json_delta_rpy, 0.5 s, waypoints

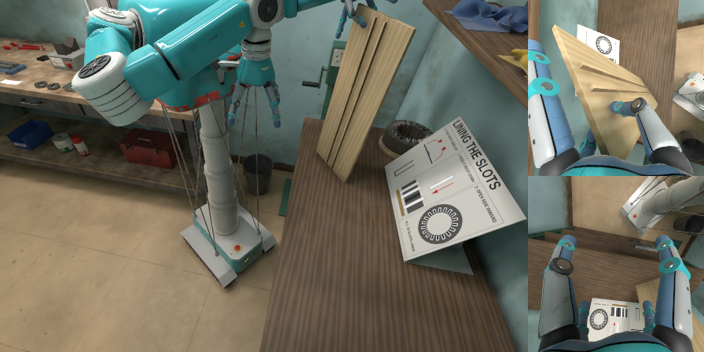R 401 -124 1282, 0 0 -100, 0 100 0, 126, tips 0 -73 123, 72 0 123, 0 72 123, -72 0 123. L 429 245 1409, 60 -13 -79, -23 -97 -2, 4, tips 0 -3 117, 99 0 106, 0 -20 121, -99 0 106. Base. Camera 804 -490 1605, -50 50 -71, 69 73 3

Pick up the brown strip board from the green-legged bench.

{"right": {"position": {"x": 0.1, "y": -0.6, "z": -0.1}, "rotation": {"roll": 0.1, "pitch": -0.1, "yaw": 0.0}, "thumb": {"thumb_x": 0.0, "thumb_y": 0.1, "thumb_z": 0.0}, "index": {"index_x": -0.1, "index_y": 0.0, "index_z": 0.0}, "middle": {"middle_x": 0.0, "middle_y": -0.1, "middle_z": 0.0}, "ring": {"ring_x": 0.1, "ring_y": 0.0, "ring_z": 0.0}}, "left": {"position": {"x": -5.5, "y": 1.7, "z": -1.9}, "rotation": {"roll": -0.1, "pitch": 0.0, "yaw": -0.2}, "grip": 0.00, "thumb": {"thumb_x": 0.0, "thumb_y": -12.1, "thumb_z": -11.6}, "index": {"index_x": -0.1, "index_y": 0.0, "index_z": 0.1}, "middle": {"middle_x": 0.0, "middle_y": 20.0, "middle_z": -10.5}, "ring": {"ring_x": 0.1, "ring_y": 0.0, "ring_z": 0.1}}, "base": {"forward": 0.2, "left": 0.0, "turn_left": 0.0}}
